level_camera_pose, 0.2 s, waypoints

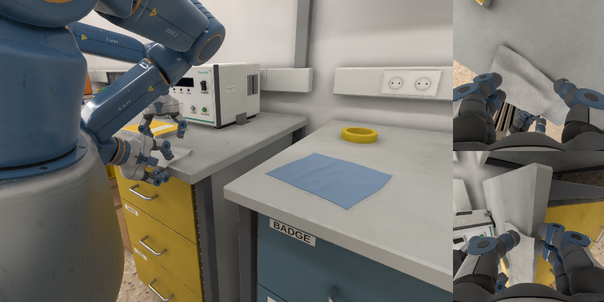R -173 245 578, 55 53 65, -34 85 -41, 24, tips 0 -24 116, 15 23 117, -15 23 117. L -197 201 712, 0 100 0, 99 0 11, 71, tips 0 47 116, 15 -46 118, -15 -46 118. Camera 1135, -1 35 94, 100 4 0
R457561394555553565466585459024t500500500i500500500m500500500 L451550428500600500599500511071t500500500i500500500m500500500

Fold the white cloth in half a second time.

L454551428500600500596500472072i500500499m500499500
